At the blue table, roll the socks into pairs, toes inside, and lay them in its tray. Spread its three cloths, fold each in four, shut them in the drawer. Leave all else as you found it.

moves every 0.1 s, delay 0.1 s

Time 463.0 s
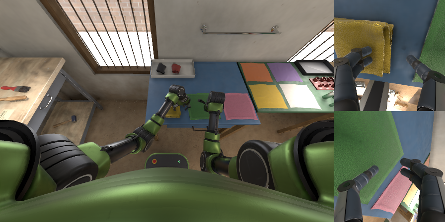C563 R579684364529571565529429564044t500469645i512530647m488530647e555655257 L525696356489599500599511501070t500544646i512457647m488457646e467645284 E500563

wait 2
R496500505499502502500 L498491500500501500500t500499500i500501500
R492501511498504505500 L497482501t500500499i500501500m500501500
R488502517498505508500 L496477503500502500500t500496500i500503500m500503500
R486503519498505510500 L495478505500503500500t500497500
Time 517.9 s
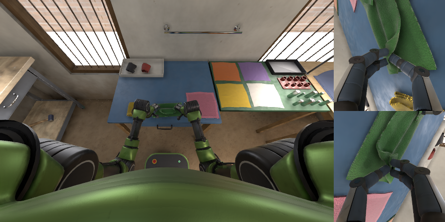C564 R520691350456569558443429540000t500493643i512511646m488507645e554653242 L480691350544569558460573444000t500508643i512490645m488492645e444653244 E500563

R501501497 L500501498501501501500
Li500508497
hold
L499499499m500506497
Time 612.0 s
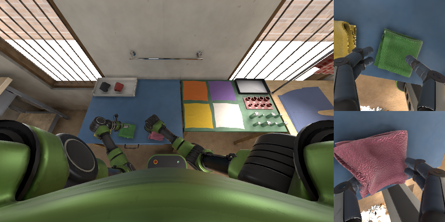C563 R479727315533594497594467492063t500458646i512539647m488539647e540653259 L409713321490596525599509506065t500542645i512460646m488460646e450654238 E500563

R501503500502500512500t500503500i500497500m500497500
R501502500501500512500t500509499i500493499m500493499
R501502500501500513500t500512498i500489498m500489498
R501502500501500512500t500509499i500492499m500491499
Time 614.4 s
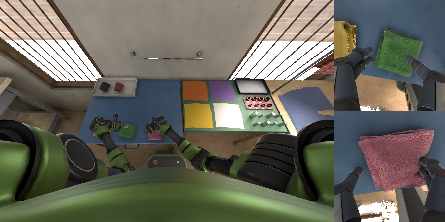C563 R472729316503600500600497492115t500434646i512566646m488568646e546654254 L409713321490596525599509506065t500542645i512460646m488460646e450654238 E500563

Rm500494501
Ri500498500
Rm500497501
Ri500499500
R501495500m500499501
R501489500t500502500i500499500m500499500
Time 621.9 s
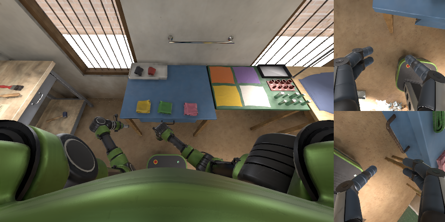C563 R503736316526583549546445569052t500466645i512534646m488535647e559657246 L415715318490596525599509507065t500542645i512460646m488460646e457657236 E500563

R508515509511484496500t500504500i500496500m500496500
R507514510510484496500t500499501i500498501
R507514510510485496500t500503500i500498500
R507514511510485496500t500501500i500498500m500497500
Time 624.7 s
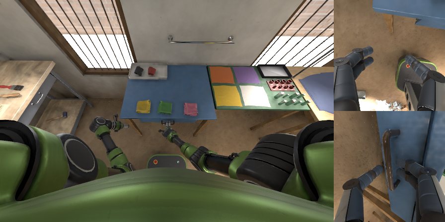C563 R509759341500557582500418557025t500478645i512521647m488521647e551656256 L415715318490596525599509507065t500542645i512460646m488460646e457656235 E500563

Rt500505500i500495500m500495500
Rt500505500i500495500m500495500
Rt500504500i500495500m500495500
Rt500505500i500495500m500495500
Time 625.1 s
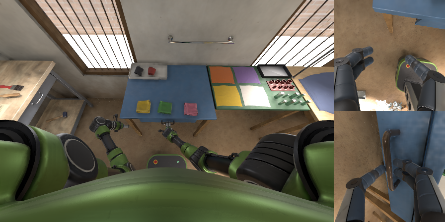C563 R508759341500557582500418557013t500485645i512515647m488515647e551656256 L415715318490596525599509507065t500542645i512460646m488460646e457656236 E500563

Rt500505500i500495500m500495500
Rt500505500i500495500m500495500
Rt500499500i500494500m500499500
Rt500511495i500491496m500491496
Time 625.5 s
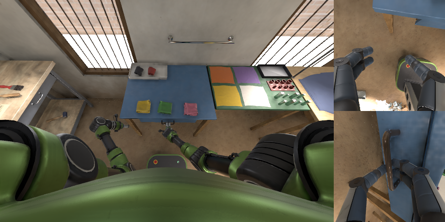C563 R508759341500557582500418557005t500488646i512511647m488511647e551656256 L415715318490596525599509507065t500542645i512460646m488460646e457656236 E500563

Rt500522488i500484491m500483491
Rt500530481i500478487m500477487
Rt500528482m500478488
Rm500479489
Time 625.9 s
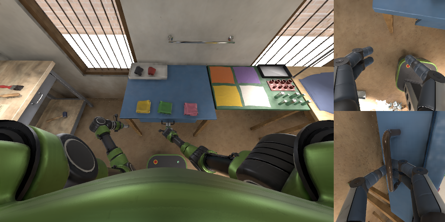C563 R509759341500558582500418558000t500493643i512504644m488505644e551655256 L415715318490596525599509507065t500542645i512460646m488460646e457656235 E500563

Rt500523485i500485492m500485492
hold
Rm500485492
R499495498
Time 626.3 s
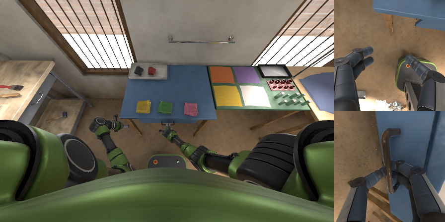C564 R506759342501557582501418557000t500494642i512501643m488502643e547655257 L412714320490596525599509506065t500542645i512460646m488460646e453656236 E500563

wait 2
R500496498
R500498497
R500498493
R500497489
R500497484
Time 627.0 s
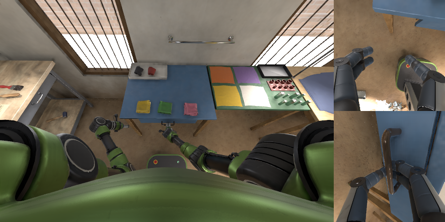C563 R509760340500557582500418557000t500495642i512501643m488502643e550655256 L415715318490596525599509507065t500542645i512460646m488460646e457656235 E500563

R500497480
R500497476
R500497474
R500497471
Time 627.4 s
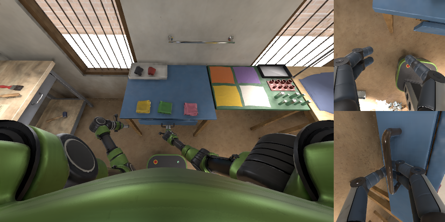C563 R509760334501557582500418557000t500495642i512501643m488502643e553656252 L415715318490596525599509507065t500542645i512460646m488460646e457656235 E500563

R500497469
R500497467
R500497466
R500497465
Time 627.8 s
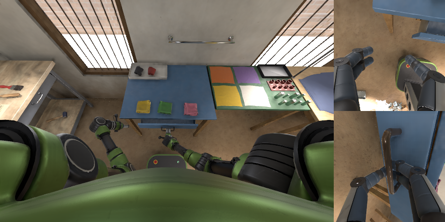C563 R509760325501557582500418557000t500495642i512501643m488502643e557657247 L415715318490596525599509507065t500542645i512460646m488460646e457656235 E500563

R500496465t500522487i500485491m500485491
R500496466
R500497467
R500497469
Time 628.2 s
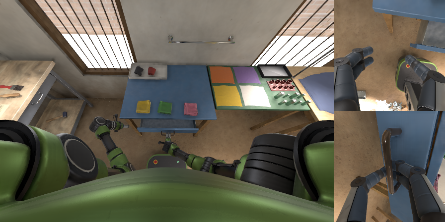C563 R509760314501557582500418557000t500496642i512501643m488502643e562657243 L415715318490596525599509507065t500542645i512460646m488460646e457656235 E500563

R500497471
R500497474
R500497477
R500497482
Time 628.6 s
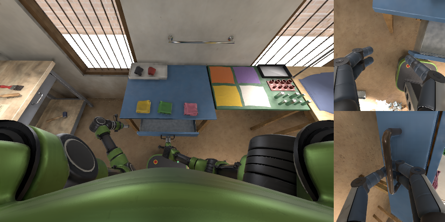C563 R509760306501557582500418557000t500496642i512501643m488502643e566657241 L415715318490596525599509507065t500542645i512460646m488460646e457656235 E500563

R500497486
R500497490
hold
Rm500484491
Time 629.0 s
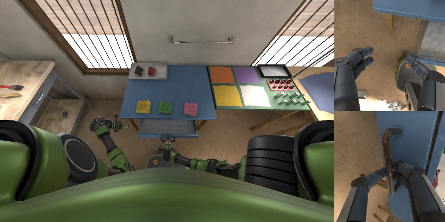C563 R509760302501557582500418557000t500496642i512501643m488502643e568657241 L415715318490596525599509507065t500542645i512460646m488460646e457656235 E500563

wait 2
R500496493
R500496489
R500496484
R500497482
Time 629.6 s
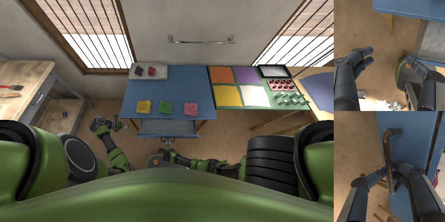C563 R509760301501557582500418557000t500496642i512501643m488502643e568657241 L415715318490596525599509507065t500542645i512460646m488460646e457656235 E500563

R500497480
R500497479
R500497479
R500497479
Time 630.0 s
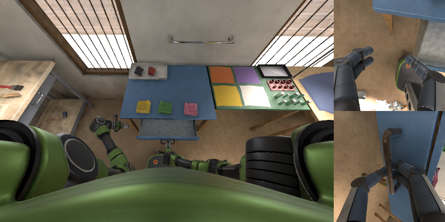C563 R509760295501557582500418557000t500496642i512501643m488502643e570656241 L415715318490596525599509507065t500542645i512460646m488460646e457656235 E500563

R500497480
R500497481
R500496481
R500496482
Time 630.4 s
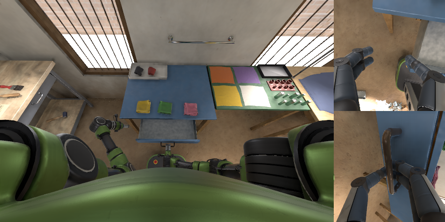C563 R509760290501557582500418557000t500496642i512501643m488502643e571656242 L415715318490596525599509507065t500542645i512460646m488460646e457656235 E500563

R500497483
R500497485
R500497488
R500497490
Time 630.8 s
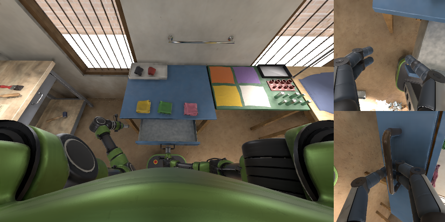C563 R509760285501557582500418557000t500496642i512501643m488501643e572656242 L415715318490596525599509507065t500542645i512460646m488460646e457656235 E500563

hold
hold
R500496496
hold
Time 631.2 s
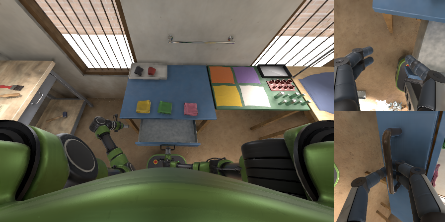C563 R509760283500557582500418557000t500496642i512501643m488501643e572656243 L415715318490596525599509507065t500542645i512460646m488460646e457656235 E500563

hold
R500496496t500517491i500488494m500487493
R500496495t500506497i500496498m500496498
R500495494t500499500i500501500m500501500
R500495494
R500494493t500500499i500501499m500501499
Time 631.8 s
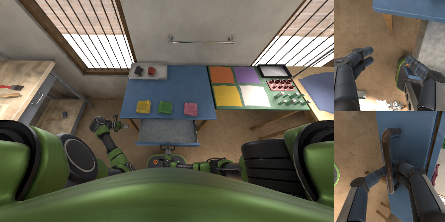C563 R509760283501557582500418557000t500493643i512503644m488503644e573656243 L415715318490596525599509507065t500542645i512460646m488460646e457656235 E500563

R500494492t500502499i500499499m500499499
R499491485t500498498i500504499m500504499
R499487478t500498499i500506500m500506500
R499482477499501501500t500488500i500517501m500517501
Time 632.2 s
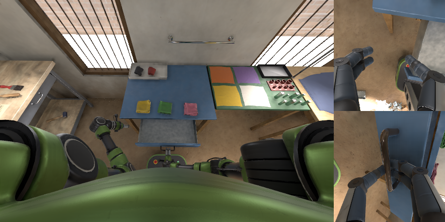C563 R509758280501557582500418557005t500486645i512508645m488508645e574656243 L415715318490596525599509507065t500542645i512460646m488460646e457656235 E500563

R501479482497503501500t500494500i500511501m500511501
R504477493494506501500t500488501i500514501m500513501
R506473500492509501500t500495501i500506501m500505501
R509469506491512502500t500494501i500506501m500506501
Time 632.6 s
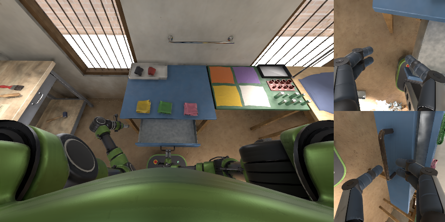C563 R509751275503561579504421561030t500476645i512523646m488523646e579655245 L415715318490596525599509507065t500542645i512460646m488460646e457657236 E500563

R511466510490513502500t500496500i500504500m500505500
R514464513489514502500t500496500i500504500m500505500
R515464515489514502500t500497500i500503500
R516466517489514502500t500496500i500504500m500504500
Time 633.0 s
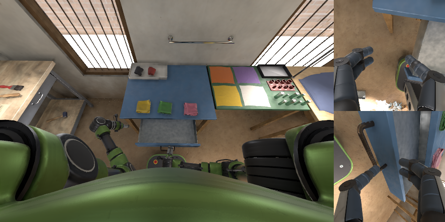C563 R513739278514571569516430569040t500471645i512528646m488528646e586654241 L415715318490596525599509507065t500542645i512460646m488460646e457657236 E500563

R517469518489515503500t500496500i500504500m500504500
R517473520490516504500i500504500
R519476522491517506500t500496500i500504500m500504500
R521478525492517506500
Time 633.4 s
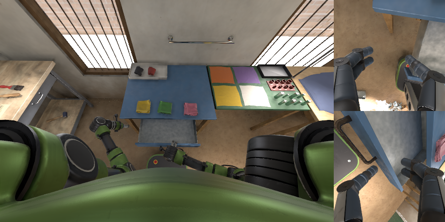C563 R511725292523581555533441573047t500467645i512532646m488532646e579649239 L408711328490596526600509505065t500542645i512460646m488460646e448653245 E500563

R523478528493518507500t500497500i500503500m500503500
R524479531493518507500t500498500
R525480534493519507500t500497500i500503500m500503500
R526481536493519507500
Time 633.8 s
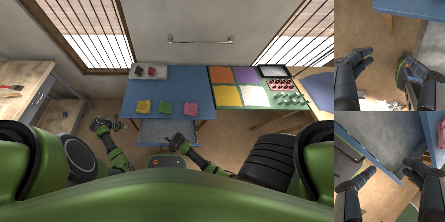C563 R519718302526588541554452569054t500464645i512535646m488535646e574648230 L408711328490596526600509505065t500542645i512460646m488460646e448653245 E500563

R527482538493519507500t500497500i500503500m500503500
R527484540492519507500
R527486541492519507500t500497500i500503500m500503500
R526488542492518507500
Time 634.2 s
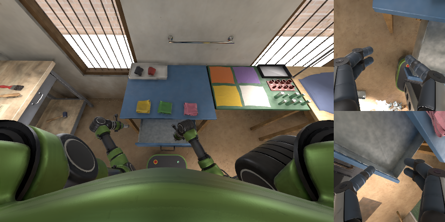C563 R536716308524593527571464560059t500461645i512537646m488537646e571654224 L415715318490596525599509507065t500542645i512460646m488460646e457657236 E500563

R524490542492518507500t500497500i500503500m500503500
R522493541493518507500
R520495540494518507500t500498500i500503500m500503500
R518498539495516506500
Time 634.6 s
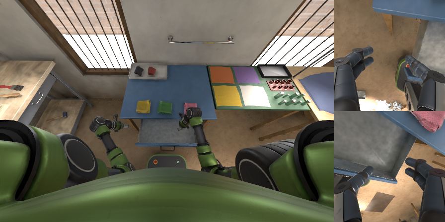C563 R544713322520597512586476546065t500458645i512540646m488540646e563657237 L415715318490596525599509507065t500542645i512460646m488460646e457657236 E500563

R516499539497514506500t500498500i500502500m500502500
R515501538499513505500
R515503538500513505500t500498500i500502500m500502500
R514504538500513505500
